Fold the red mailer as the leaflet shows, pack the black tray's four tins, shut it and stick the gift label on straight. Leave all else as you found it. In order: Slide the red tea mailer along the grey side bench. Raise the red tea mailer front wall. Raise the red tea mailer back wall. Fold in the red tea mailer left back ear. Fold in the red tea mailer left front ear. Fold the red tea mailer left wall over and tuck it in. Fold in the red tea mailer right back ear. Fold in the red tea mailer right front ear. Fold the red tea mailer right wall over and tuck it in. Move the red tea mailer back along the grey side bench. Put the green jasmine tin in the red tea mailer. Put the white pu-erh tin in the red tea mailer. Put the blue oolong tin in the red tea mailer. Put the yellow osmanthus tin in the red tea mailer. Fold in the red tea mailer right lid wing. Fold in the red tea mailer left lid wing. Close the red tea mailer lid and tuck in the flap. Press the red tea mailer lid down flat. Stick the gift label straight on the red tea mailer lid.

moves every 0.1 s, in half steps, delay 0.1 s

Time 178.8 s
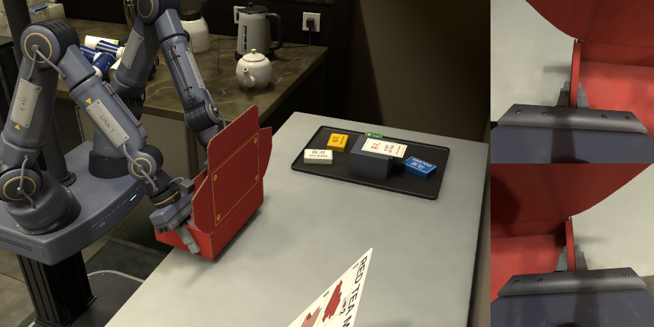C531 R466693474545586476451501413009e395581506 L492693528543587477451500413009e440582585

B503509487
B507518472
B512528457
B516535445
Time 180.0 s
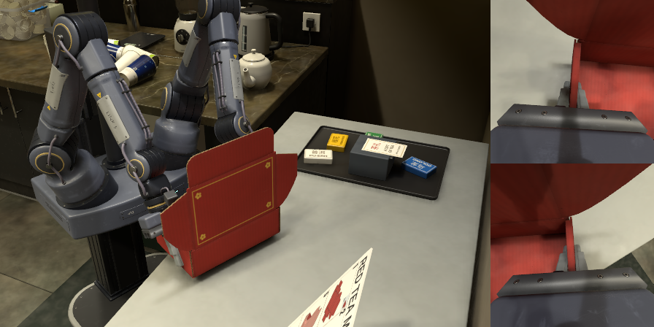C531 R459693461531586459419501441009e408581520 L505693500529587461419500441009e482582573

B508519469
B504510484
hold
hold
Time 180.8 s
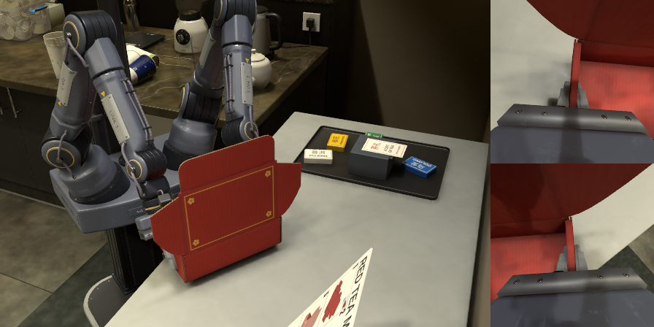C531 R456693459527586456414501449009e412581523 L506693493525587458414500449009e490582568

R540514499500494500500 L546518507499492499500
R538512497501494501500 L547518508499492499500
R537512499501494501500 L550518511499490499500
R534514499501492501500 L550518511499488499500
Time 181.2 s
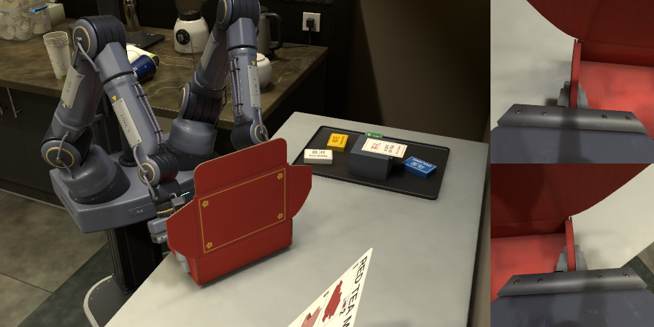C531 R464695459527586457415500447009e417584522 L513696494526587458415500447009e492584567

R532514497 L536512509
R527512498504494501517 L521504506500492497517
R515508498
hold
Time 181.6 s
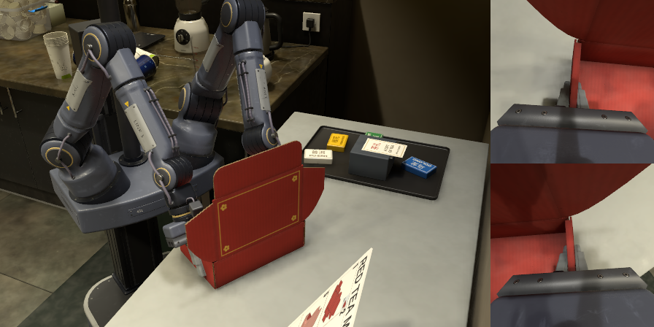C531 R472697458528586458417500444009e422587520 L519698496527587459417499444009e494585566

R503504500500498500500
hold
hold
hold
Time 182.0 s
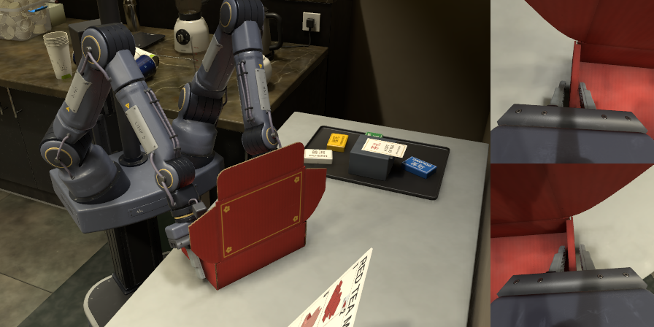C531 R473698458528587459418500443026e421587518 L520698496528587459418500443026e494585566

hold
R499456504 L496458504
R496410507 L495414509
R492386512499496499500 L496390513
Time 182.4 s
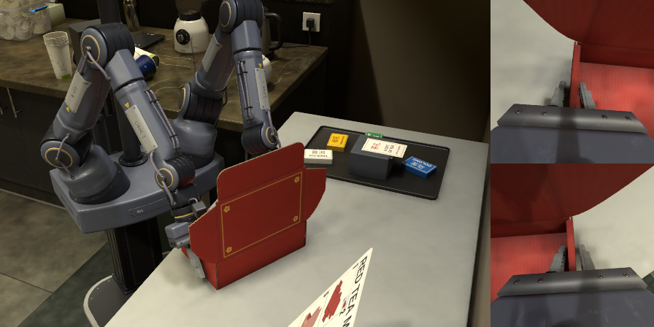C531 R473695458528587459418500443026e419586519 L520695496528587459418500443026e494584569

R489394506500490503504 L503400517501500501540
R484414496502474507500 L540432537504494504540
R480434489502460513500 L576464560504488507540
R475450485502450515500 L597488571506486508540
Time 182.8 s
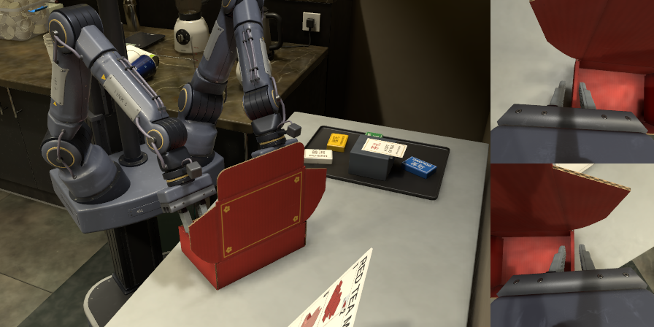C531 R471673460530588462424498435026e402578521 L522675500528587460419500441026e495580587

R477456487503448514500 L602496576507486510540
R477458484503448514500 L599500581509486508540
R478460485503448514500 L590502589509486508540
R480462487503446514500 L579504598509486508540
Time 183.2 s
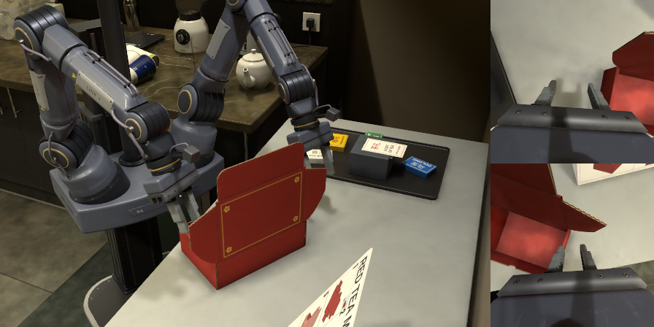C531 R466663456532592476452493412030e389577512 L543673516526591468426497433066e498581595

R482462484502446515500 L572506605509484508540
R488464483502446515500 L565508612507484510534
R494466483502448515500 L557512615507486510500
R502470483503450514500 L551512613509486508500
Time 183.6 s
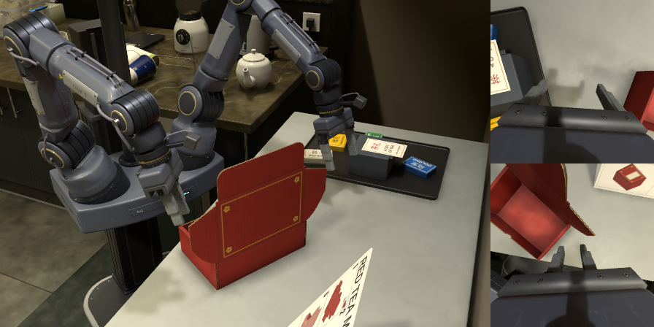C531 R462654453528595490491492401030e387579507 L559674538523594476434497425104e498581601

R509472478503448514500 L552512617509486508500
R519476477503448514500 L552510614509486508500
R527478476502448515500 L552510617509486508500
R535482478501448514500 L551512613507486510500
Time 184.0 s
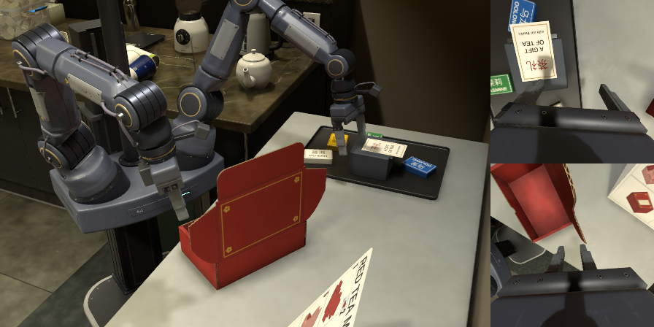C531 R464648448520598501529496404030e394584499 L570676562518597483442497419110e499582605

R533484479502452513500 L552512614507484510500
R521490487502470507500 L551510616509484508500
R507498496500488503500 L551510616509486508500
R497500500 L551510616509486508500
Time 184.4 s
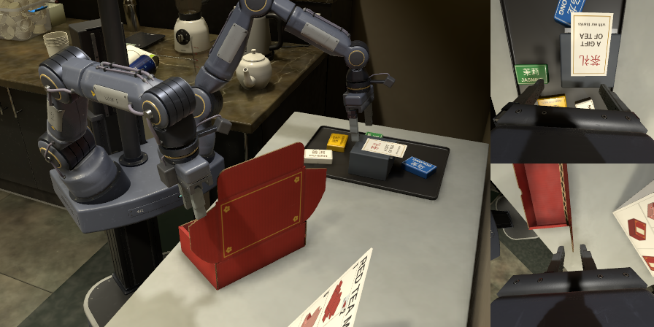C531 R471644444510599508558501418030e407593492 L581678586513599490451498413110e505585606

L549510609509486508500
L528508567
L509504528501496501500
hold
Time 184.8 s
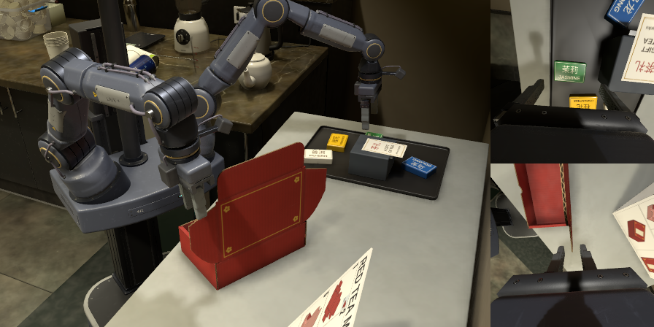C531 R471644444509599508559501419030e407594492 L591680607508600496459500409110e514592607

hold
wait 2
R497500500
L496502499
hold
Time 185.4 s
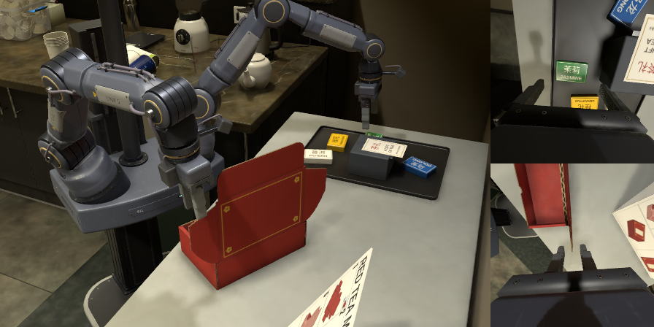C531 R471644444509599507558501419030e407593492 L591680607508600496459500409110e514592607

hold
L499500501
hold
L500524503
L503564503500502500500
L504588501e533530506
